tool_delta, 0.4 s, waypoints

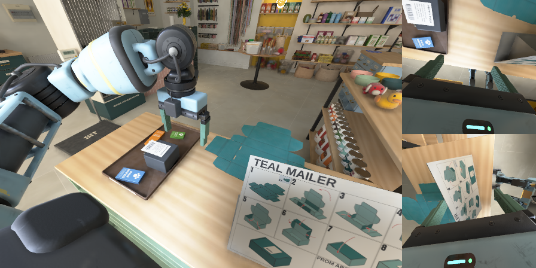R 394 182 65, 0 100 0, -38 0 -92, 110. L -45 252 330, -1 100 2, 86 1 -51, 110. Base. Head 30 38. Camera 557, 0 61 79, 100 0 0

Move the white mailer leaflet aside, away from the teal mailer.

R499501499500500500500 L499499500500500500500 B509484510
